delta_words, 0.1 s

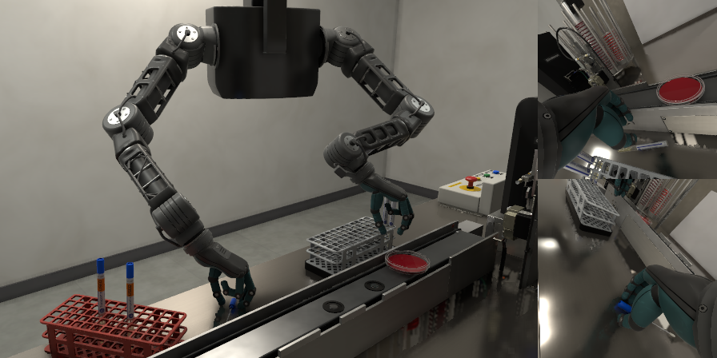R -76 534 904, 2 100 0, 99 -2 -16, 28, tips 15 25 124, 24 68 125, 6 68 126, -10 40 66. L 299 432 1064, 12 99 -11, -95 14 28, 24, tips 15 -28 125, 23 -66 125, 6 -67 126, -10 -40 66. Base. Camera 1398, 0 28 96, 100 -1 0

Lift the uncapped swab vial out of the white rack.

R right 0 tipaway 0 open 1t500500500i500500500m500500500r500500499 L down 19 near 1 tipaway 0 open 1t500500500i500500500m500500500r500500500 B500500500
